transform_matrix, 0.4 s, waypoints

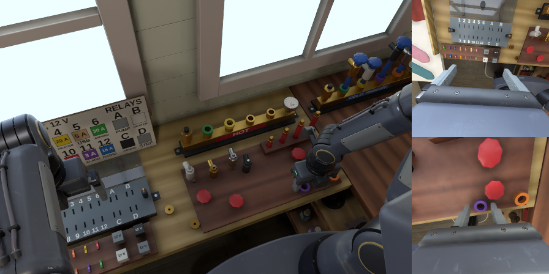R 292 -209 26, 0 0 -100, -9 -100 0, 48. L 337 350 278, 0 0 -100, 0 -100 0, 110. Base. Camera 38 193 884, 49 -19 -85, -35 -94 1
right matrix: 0.996 -0.094 0.002 0.292 -0.094 -0.996 -0.002 -0.209 0.002 0.002 -1.000 0.026; gripper: 0.048
left matrix: 1.000 0.000 -0.002 0.337 0.000 -1.000 0.000 0.350 -0.002 0.000 -1.000 0.278; gripper: 0.110
base: 0.000 0.000 0.000

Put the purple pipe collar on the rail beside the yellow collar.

right matrix: 0.996 -0.094 0.002 0.292 -0.094 -0.996 -0.001 -0.209 0.002 0.001 -1.000 0.015
left matrix: 1.000 0.000 -0.001 0.337 0.000 -1.000 0.000 0.350 -0.001 0.000 -1.000 0.278
